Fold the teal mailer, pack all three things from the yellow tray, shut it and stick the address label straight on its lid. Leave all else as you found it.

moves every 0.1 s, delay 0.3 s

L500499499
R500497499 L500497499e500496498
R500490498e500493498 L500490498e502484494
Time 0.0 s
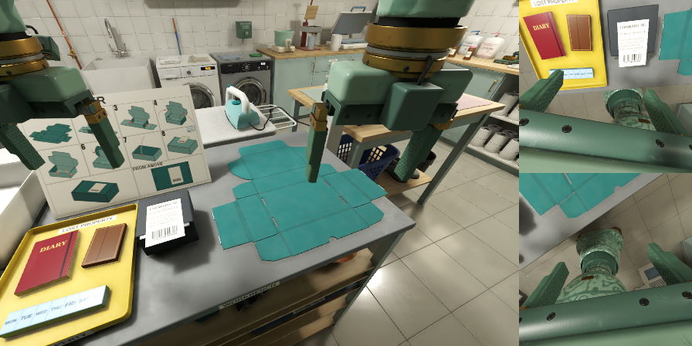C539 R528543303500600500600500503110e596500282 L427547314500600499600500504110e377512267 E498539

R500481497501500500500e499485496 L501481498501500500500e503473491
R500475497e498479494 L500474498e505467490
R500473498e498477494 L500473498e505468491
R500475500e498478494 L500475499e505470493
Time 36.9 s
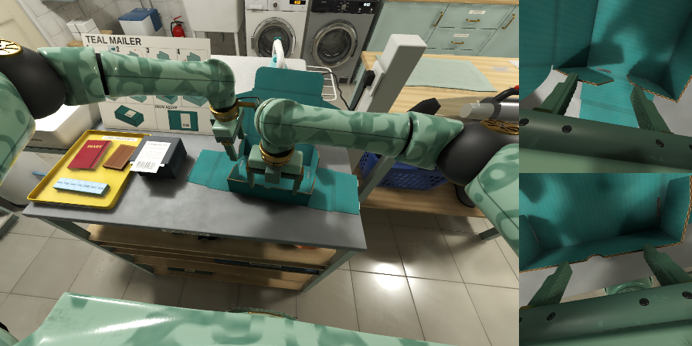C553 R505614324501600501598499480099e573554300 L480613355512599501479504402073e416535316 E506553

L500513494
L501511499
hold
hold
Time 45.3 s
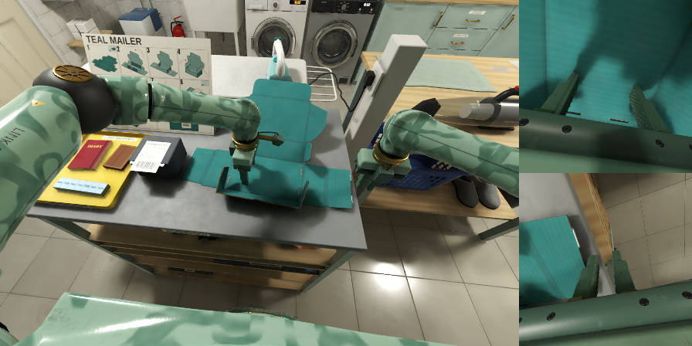C553 R571629333500600500598500480020e612560275 L488631348501600499479499402071e430544317 E506553

R492487503502499507500
R491488503502499507500
R493492503501500505500
R495498502500500503500
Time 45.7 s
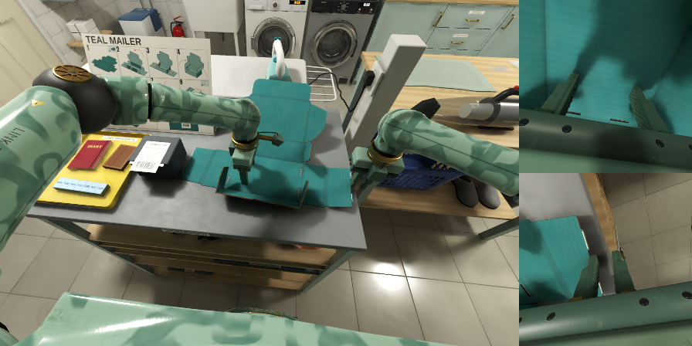C553 R568627333496600501598504480019e612560276 L487631348501600499479499402071e430544318 E506553

hold
hold
R494501502501500508500
R491499503503500515500
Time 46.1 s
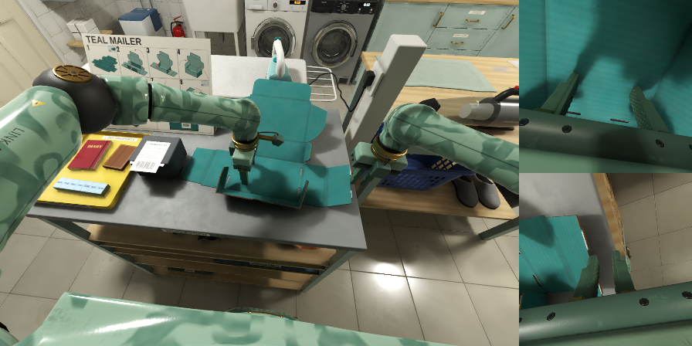C553 R567623334491600502598510481019e613559275 L488631348501600499479499402071e430544318 E506553

R484496504503500515500
R477493506502500510500
R472493506499499501500
R470496506497499492500
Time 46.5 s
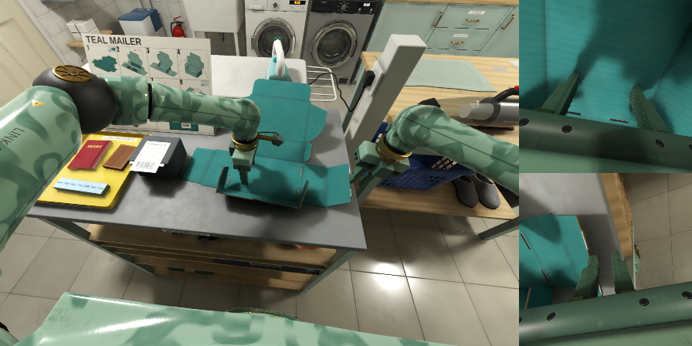C553 R564622334477597505595524481018e615560271 L487631348501600499479499402071e430544318 E506553

R471500506497500487500
R473500505497500486505
R481490503497499488500
R485475504498499492519 L503511499500500498496
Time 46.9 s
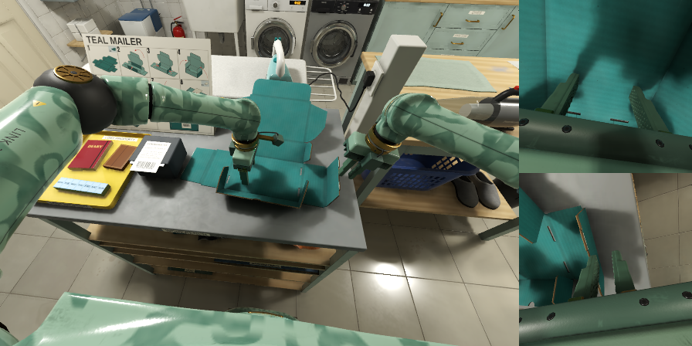C553 R554617337483598504596517480020e609558280 L488631348501600499479499402071e431544318 E506553

R475479506499500495500 L501498498
R459492510499500497519 L498482496501499498460
R450499511499500498500 L490466490502499497462
R448501509500500498518 L483459479503499495463
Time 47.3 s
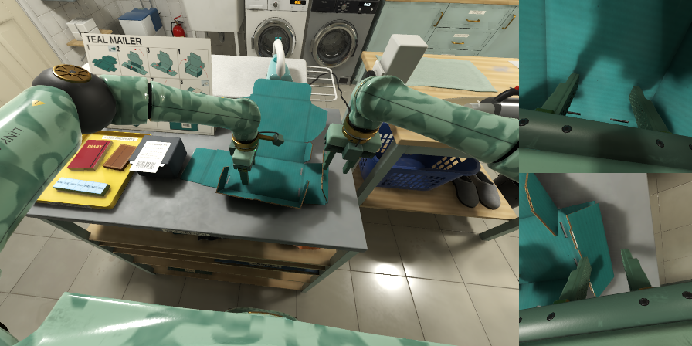C553 R545610338496600501598505480043e600552288 L488631347502600498479499402067e429544317 E506553

R449506508500500498500 L479461470503499495500
R453513509500500498511 L478468465503499495500
R461524508 L476482459503499495500
R468533506501500499509 L474495456502500496500
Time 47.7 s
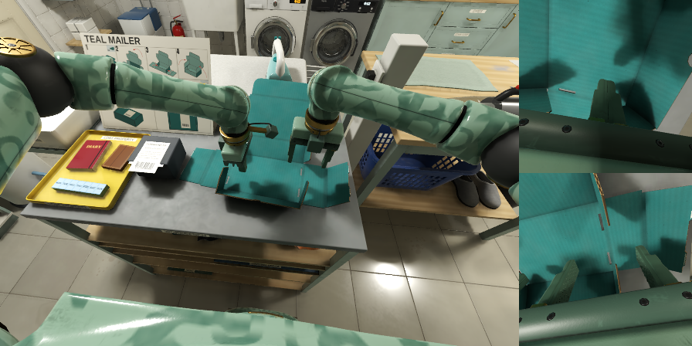C553 R524611342499600500598501480080e581551298 L482616340507600503480505402000e416533315 E506553

R473539504 L473507466500500498500e469501485
R477539503 L476514481
R487529502 L485511493
R496518501 L494505498499500500500
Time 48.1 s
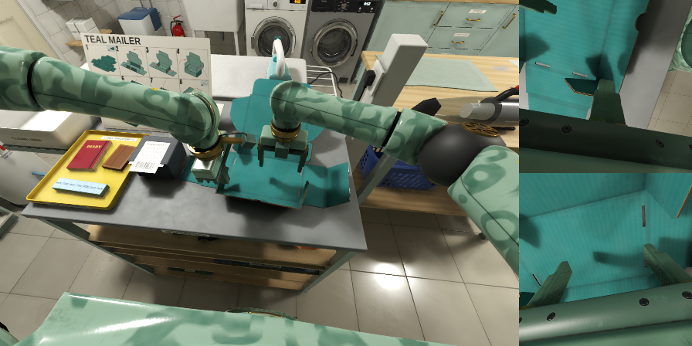C553 R509623345501600499598499480100e564558300 L472612324513599508482510402000e399529308 E506553

R501512500
R501511500500500500500
R501512500 L500500500
hold
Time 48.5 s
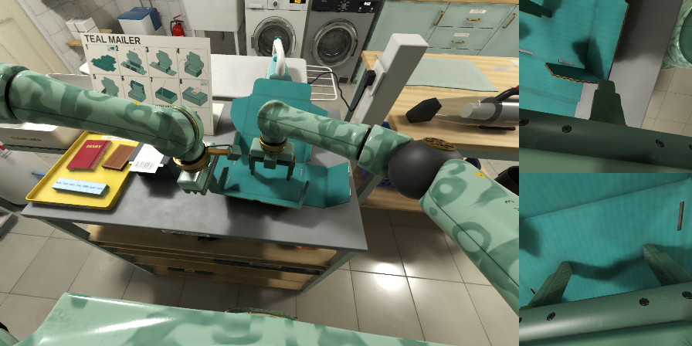C553 R505631346501600500598499480100e559562299 L467615323513599507482509402000e395531306 E506553

hold
L502499508498501500500
L503498515496501501500
L504497521495501501500
L505496523494501501500
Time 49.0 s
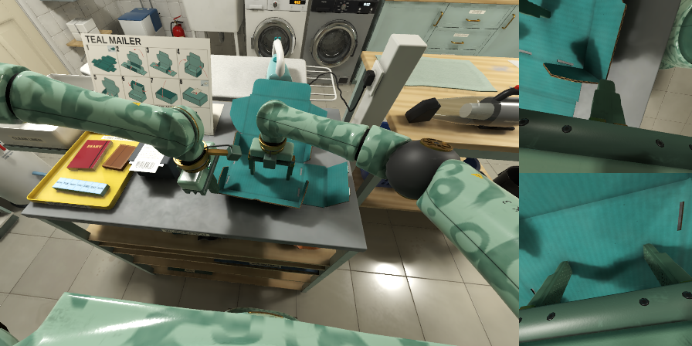C553 R505631346501600500598499480100e558562300 L468615323513599506481509402000e396531307 E506553

L505498526
L505502527498500500500
L505507526
R501510500 L504509522
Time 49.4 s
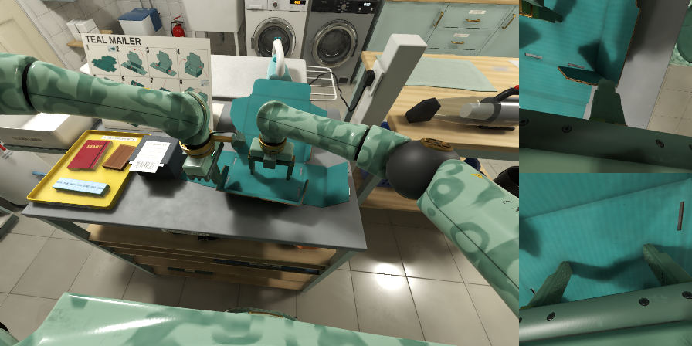C553 R505631346501600500598499480100e558562300 L469613331512599498480501402000e401530310 E506553

R501501499 L502507513
R501488498
R500470493
R499458487
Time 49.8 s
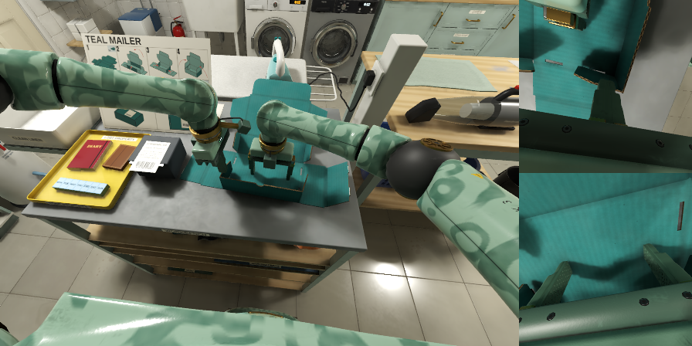C553 R505631346501600500598499480100e558562300 L471615340512599497480499402000e405533312 E506553

R497460478
R494469471
R490483463
R489497460499500499500
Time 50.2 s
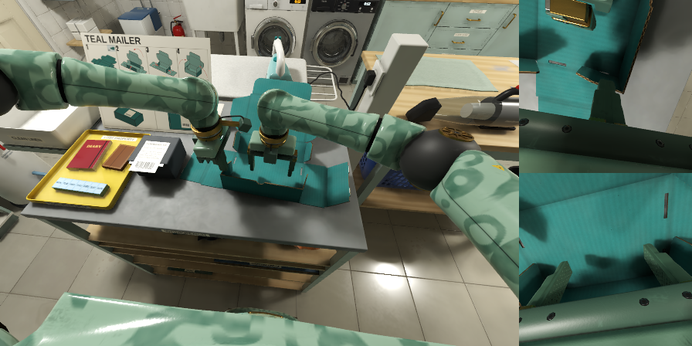C553 R505618342501600500598499480100e565554301 L471615341512599497480499402000e405533311 E506553

R492507472
R497512489
R500514499
R501514500 L500501501500500501526
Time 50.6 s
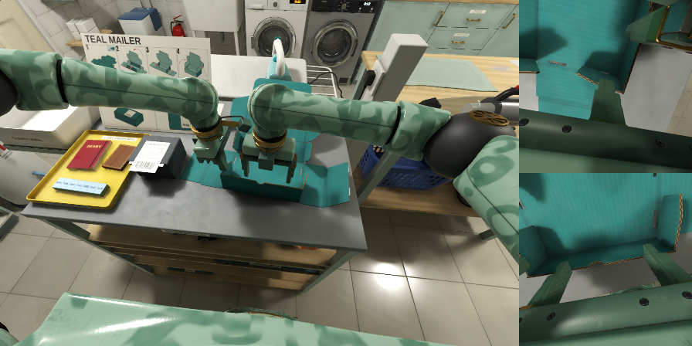C553 R501613327501600501598499480100e568552301 L471615341512599497480500402000e405533311 E506553

R501515500 L501489503
L501477506500500500540
L503477521502500499524
L506488533503500499523
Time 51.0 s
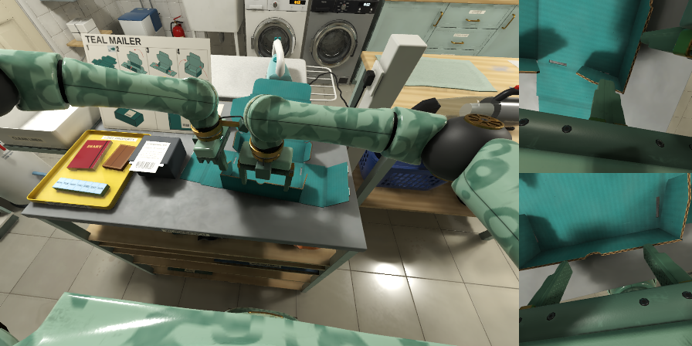C553 R500614326501600501598499480099e568553302 L471615341511599497480500402024e406532312 E506553

L508497539503500500500e521501508
L508500541503499500518
L507504539503499499500
L506511537503500499500
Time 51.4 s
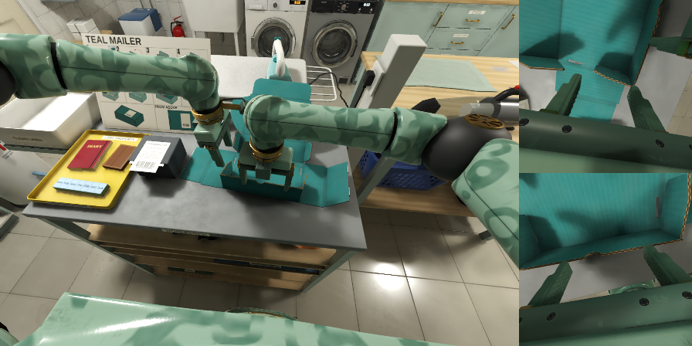C553 R500614327501600501598499480099e568553302 L473607351512599500480503402072e410530314 E506553

L505522529
L503529520
L501522511
hold
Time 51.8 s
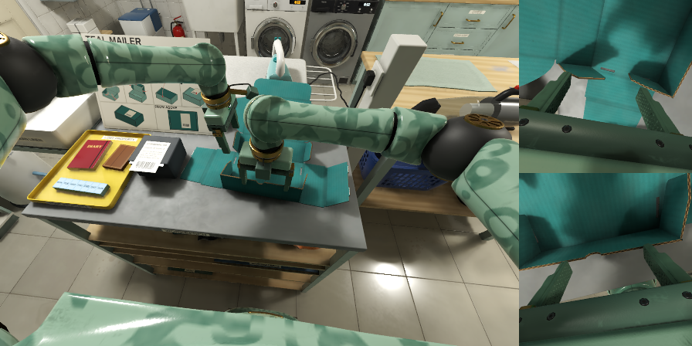C553 R500614326501600501598499480099e568553302 L476610366513599503480506402090e420536316 E506553

hold
hold
L499498496
L497495489499500500490
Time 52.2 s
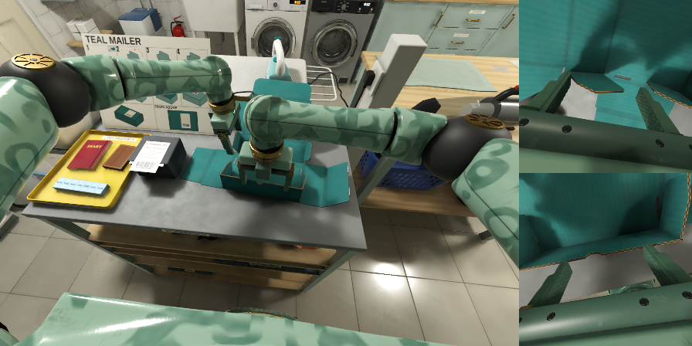C553 R500614326501600501598499480099e568553302 L477617369513599504480506402090e423540317 E506553

L495493484498500500500
L495494481497501501482e486488496
L495497478496501501500e488490497
L495501476495501501500e489493497
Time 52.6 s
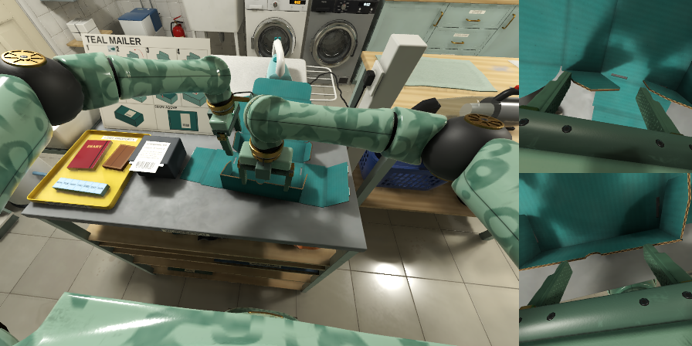C553 R500614326501600501598499480099e567553302 L476615366513599504480506402080e418538316 E506553

L495505478496500501500
L497508482
L498511489498500500500
L499512496
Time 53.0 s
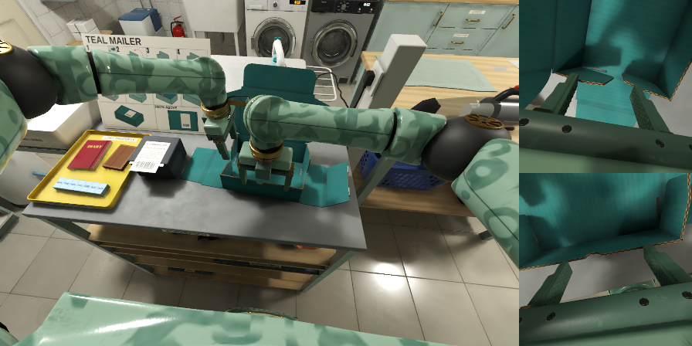C553 R500615327501600501598499480099e568553302 L474614356512599499479502402073e413534315 E506553

L499510500
hold
hold
R504499501498500500497
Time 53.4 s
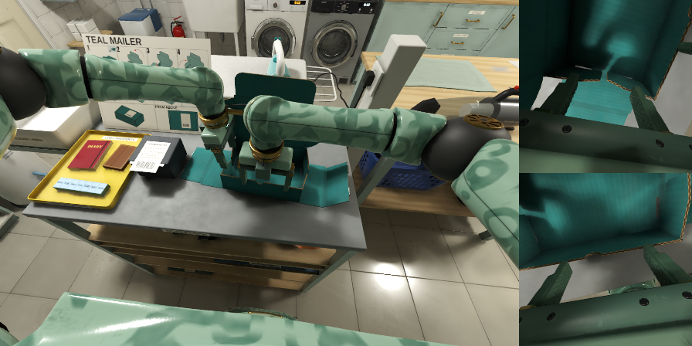C553 R500615327501600501598499480099e567553302 L474616352512599499480501402072e412535315 E506553

R510486500498500500482e510493500
R528483501
R545489500499500500483
R555495501499500501500
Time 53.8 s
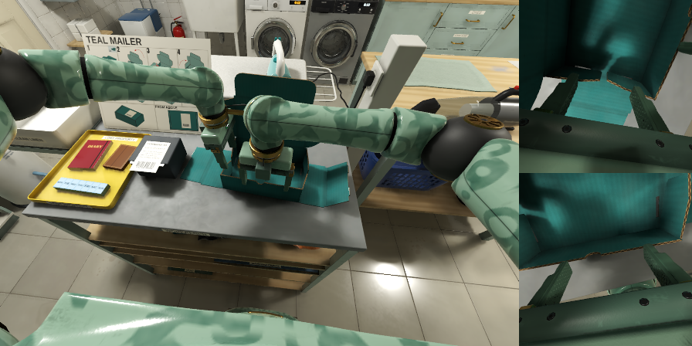C553 R502613326501600500598499480085e570551301 L474615352512599498479501402072e412535314 E506553

R556496502500500501486
R556498503500500501500
R556500504500500502492e545505473
R555504507500500504500
